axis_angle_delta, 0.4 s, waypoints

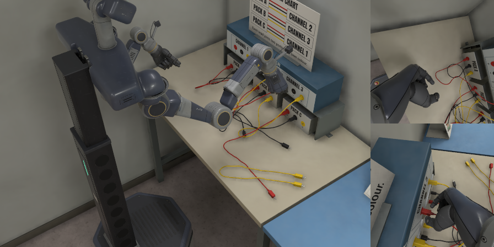R 691 -212 1043, 53 42 -73, -8 -84 -54, 13, tips 15 27 124, 15 67 125, 6 43 72, -10 41 65, -21 40 59. L 419 211 1029, 52 -73 -44, -18 -60 78, 13, tips 15 -27 124, 15 -67 125, 7 -44 74, -10 -40 66, -21 -39 60. Base. Camera -382 -1312 2266, 34 64 -69, 85 -52 -6

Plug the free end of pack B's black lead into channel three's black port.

right position: -6.5 -0.8 2.1; rotation: 0.64 -0.62 0.45 6.3; gripper: 1.4; thumb: 0.0 0.0 0.0; index: 0.0 0.0 0.0; middle: 0.0 0.0 0.2; ring: 0.0 0.0 0.0; little: 0.0 -0.1 0.1
left position: 0.0 0.0 0.0; gripper: 1.3; thumb: 0.0 0.0 0.0; index: 0.0 0.0 0.0; middle: 0.0 0.0 0.0; ring: 0.0 0.0 0.0; little: 0.0 0.0 0.0
base: 0.0 0.0 0.0
